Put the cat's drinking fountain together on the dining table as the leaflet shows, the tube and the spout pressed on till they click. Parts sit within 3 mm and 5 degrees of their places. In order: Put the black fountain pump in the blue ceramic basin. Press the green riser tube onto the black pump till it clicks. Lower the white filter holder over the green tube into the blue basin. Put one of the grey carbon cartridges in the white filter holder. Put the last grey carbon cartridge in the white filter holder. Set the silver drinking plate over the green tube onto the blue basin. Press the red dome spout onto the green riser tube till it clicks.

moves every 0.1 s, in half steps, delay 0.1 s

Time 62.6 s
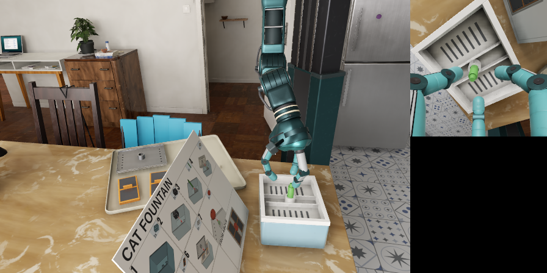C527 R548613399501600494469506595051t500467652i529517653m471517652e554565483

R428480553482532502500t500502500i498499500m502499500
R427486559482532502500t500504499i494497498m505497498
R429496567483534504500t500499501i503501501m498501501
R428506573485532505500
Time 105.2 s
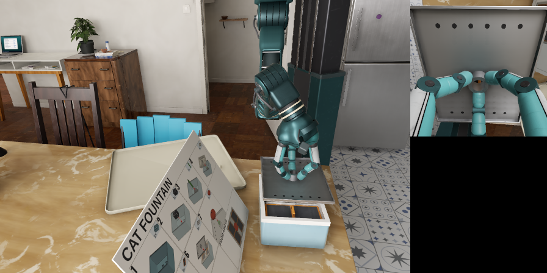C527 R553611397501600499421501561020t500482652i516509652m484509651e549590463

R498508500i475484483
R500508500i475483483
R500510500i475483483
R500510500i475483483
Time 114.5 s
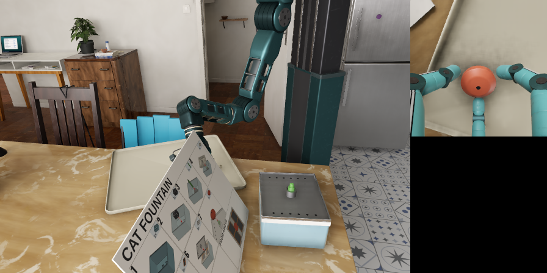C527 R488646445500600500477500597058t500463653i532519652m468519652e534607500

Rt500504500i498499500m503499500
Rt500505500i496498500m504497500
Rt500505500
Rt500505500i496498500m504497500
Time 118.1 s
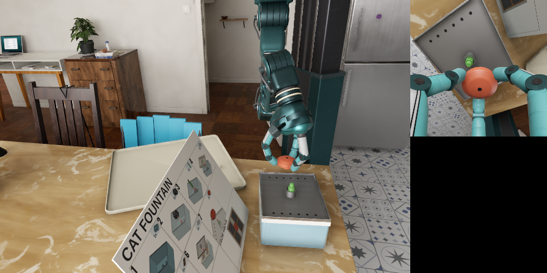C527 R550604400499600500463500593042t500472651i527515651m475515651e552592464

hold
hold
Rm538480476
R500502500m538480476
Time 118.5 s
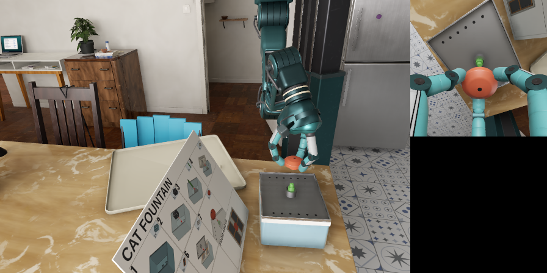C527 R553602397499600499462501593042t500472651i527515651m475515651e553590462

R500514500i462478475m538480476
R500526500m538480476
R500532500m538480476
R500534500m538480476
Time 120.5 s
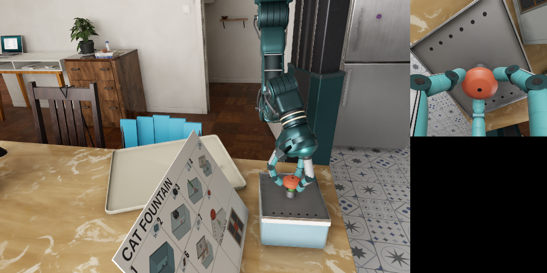C527 R553618397500600498462502593042t500472651i527515651m475515651e554596469

R500528500
hold
R500526500
R500514500
R500502500t500524489i470483484m529483484
R500500498t500508497i489494496m511494496
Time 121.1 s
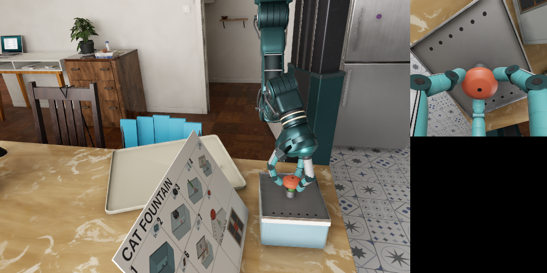C527 R553618397500600498462502593042t500472651i527515651m475515651e554596469

R500500500t500499500i500500501m500500501
Rt500499500i501500500m499500500
Rt500499500i501501500m499501500
Rt500499499i501501499m499501499
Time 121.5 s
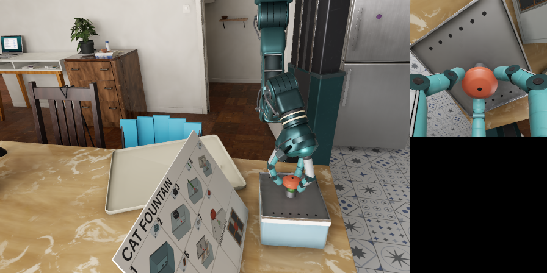C527 R553617397500600499462501593046t500470652i528516652m473516652e554596469

Rt500495500i503502500m497502500
Rt500494500i504502500m495503500
Rt500495501i504502501m496502501
Ri501501501
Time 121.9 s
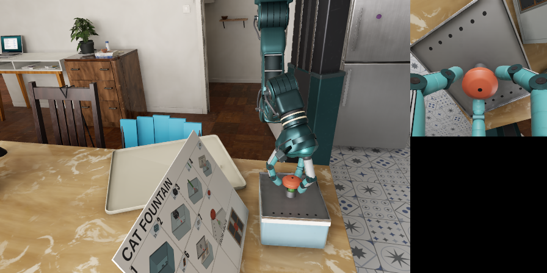C527 R553618397500600499462501593053t500465652i531518652m470517652e554596469

hold
hold
R500476500
R498452502
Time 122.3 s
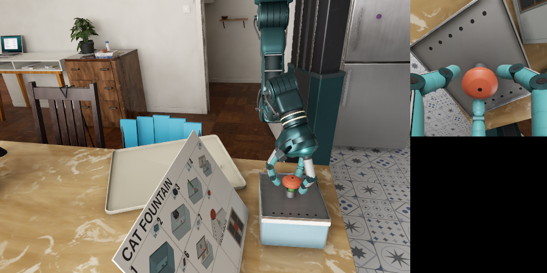C527 R553617397500600499462501593058t500463652i532519652m468519652e554596469

R487446513494502501500
R473460531488502503500t500497500i503501500m497502500
R456484558481504504500t500491500i507504500m492504500
R443506579477504504500t500486500i512507500m488507500
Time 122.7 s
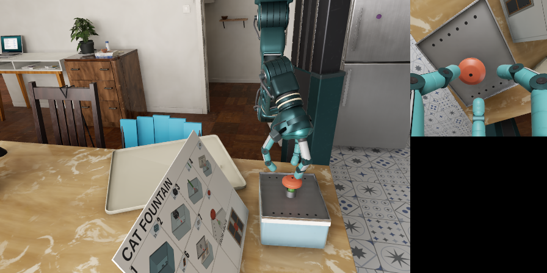C527 R549607401499600492463507593060t500462652i533519652m467519652e552595468

R442520590477506506500t500483500i515509500m485509500
R446522593479506508500t500482500i516510500m484509500
R450526591483506508500t500482500i517510500m484509500
R450532589489506507500t500482500i517510500m484509500
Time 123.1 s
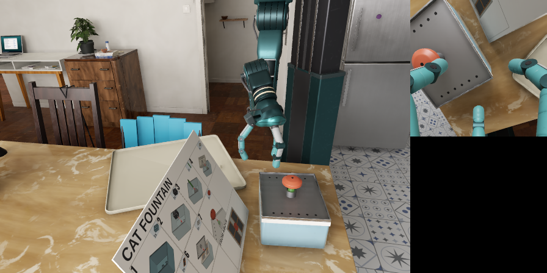C527 R537611420494597476466521592099t500441653i550529653m450529653e550607488

R451538587493506505500t500484500i515509500m484509500
R449540585498506504500t500489500
R451542585500506504500t500494500
R453540586500506502500
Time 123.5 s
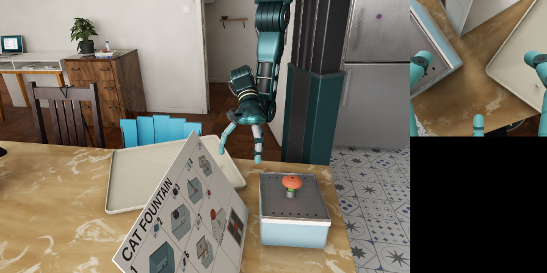C527 R526619438489595471470525592138t500423653i567539653m433539653e553613509

R456538590500506502500
R458536592500508502500
R460536592500508502500
R460532592498508500500
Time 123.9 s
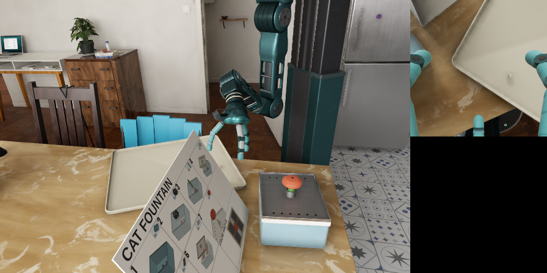C527 R517626457487595470474526593140t500421653i567539653m432539653e562614522

R460532592498508500500
R462530591496508500500
R470524575498506500500
R478518556500504500500
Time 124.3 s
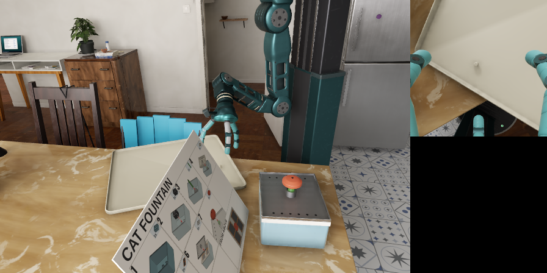C527 R509633476486593467479530593140t500421653i567539653m432539653e571613523

R489510529
hold
hold
R500500500500500500500
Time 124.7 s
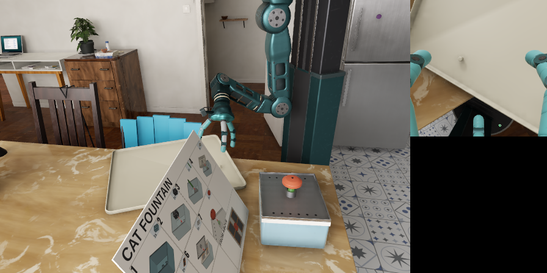C527 R507634482485593467480530593140t500421653i567539653m432539653e572613521

hold
hold
R498518500
R496534502
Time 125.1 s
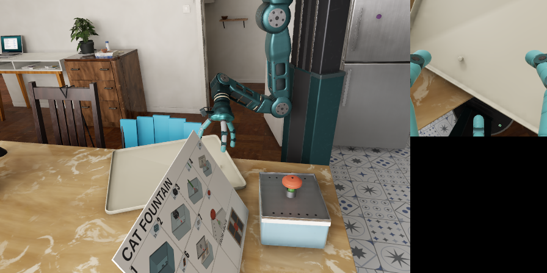C527 R507635482485593467480530593140t500421653i567539653m432539653e572613521

R498536502
R496528500
R492518497
R484510496
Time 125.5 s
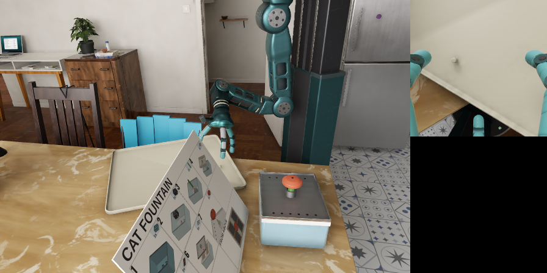C527 R506642482485593467480530593140t500421653i567539653m432539653e574613521

R474502495502500502500
R462500494
R446498494502502502500
R434498493502502502500m502499500
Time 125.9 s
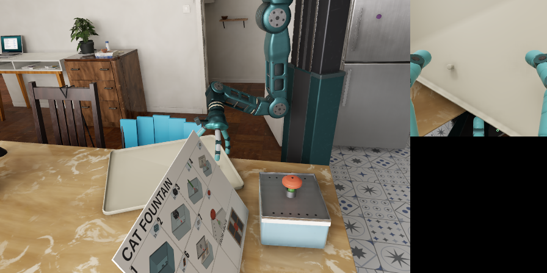C527 R500642481484593468480529594141t500421653i567539653m430540652e569614521

R426498494502500504500
R422498494502500504500m503498501
R422498496502502504500m503498501
R422498498502502504500
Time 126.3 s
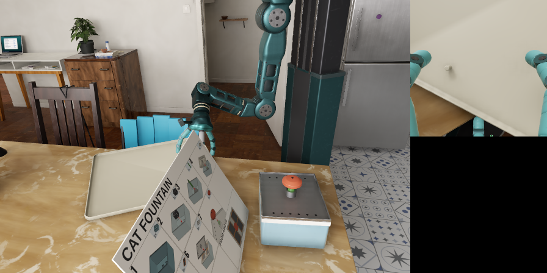C527 R484642479482594469480527594141t500421653i567539653m431540652e555614520

R422498500502500504500m503498501
R422498496502500504500
R423498488502500504500
R428498480504500504500
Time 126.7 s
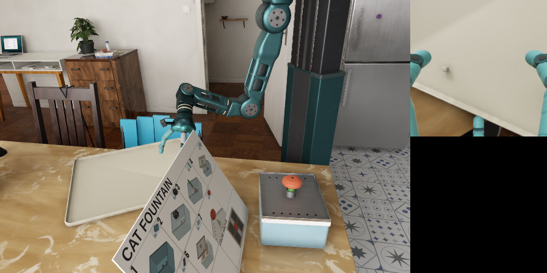C527 R467642479480593470480526595140t500421653i567539653m432539652e540611519

R431498471504502504500
R434500459502502504500
R441500450502500504500
R450498442502500504500
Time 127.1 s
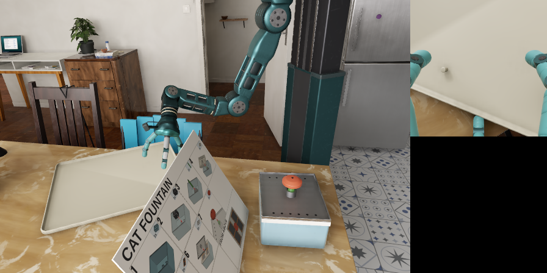C527 R453642472478593472480523595140t500421653i567539653m432539653e527607515

R456498437504502504500
R461498434
R461500434502500504500m502499500
R461500434502500504500
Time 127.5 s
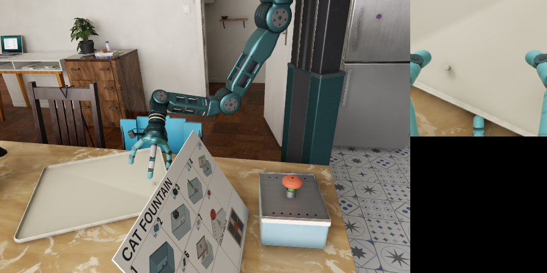C527 R443642458476594475480521596140t500421653i567539653m432539653e518601509

R459498435502500504500
R460498440502500504500
R465498450
R474500463502502502500
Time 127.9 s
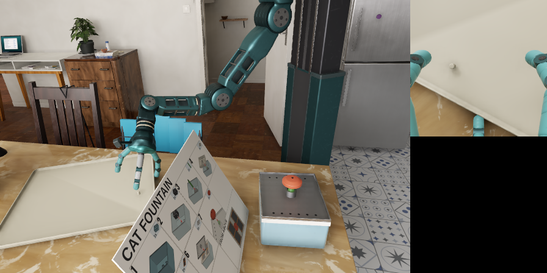C527 R435642445474594476480518596140t500421653i567539653m433539652e509593501

R486500480
R495500493500500502500
R500498500m501499501
hold
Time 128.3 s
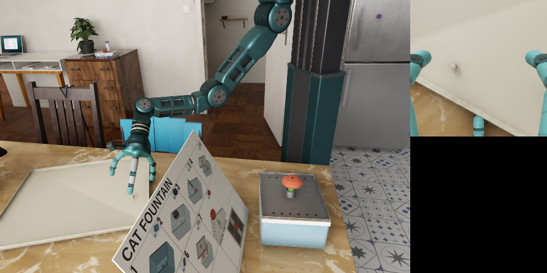C527 R432642441473593477480518596140t500421653i567539653m432539652e505589497

hold
R512480503
R527458507t500497500i503502500m499501501
R545440515502502500500t500494500i506503500m495503500
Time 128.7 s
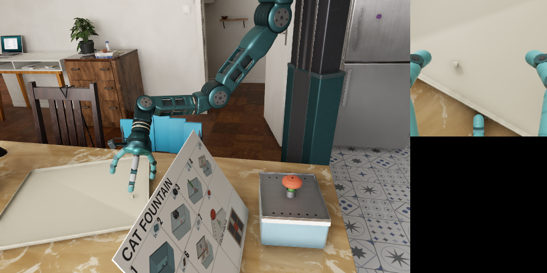C527 R434639442472593477480518596139t500421653i568539653m433539653e506590498

R554430520504504500500m494503500
R560424524504506500500
R560426524504506498500
R552438522504506498500
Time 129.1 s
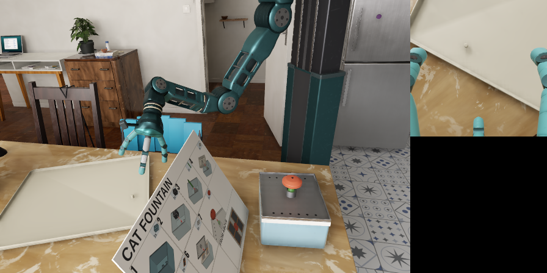C527 R445624446471593480483516597148t500415653i573542653m427542653e514597500

R538452518
R521474510502502498500
hold
hold
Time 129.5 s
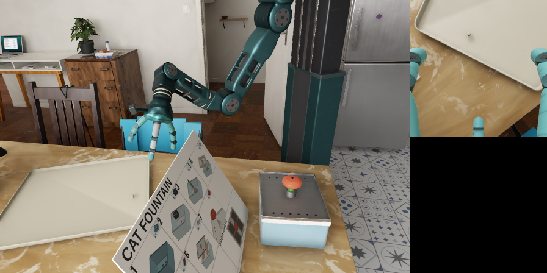C527 R452615449471594482485514598148t500415653i573542653m427542653e517599500

hold
hold
hold
hold
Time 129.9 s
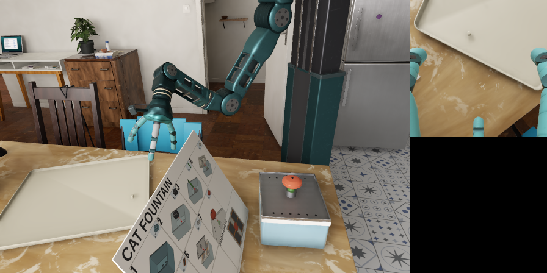C527 R452615449471594482485514598148t500415653i573542653m427542653e517599500

hold
hold
hold
hold
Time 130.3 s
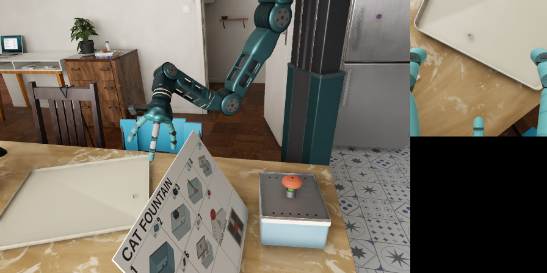C527 R452615449471594482485514598148t500415653i573542653m427542653e517599500

done
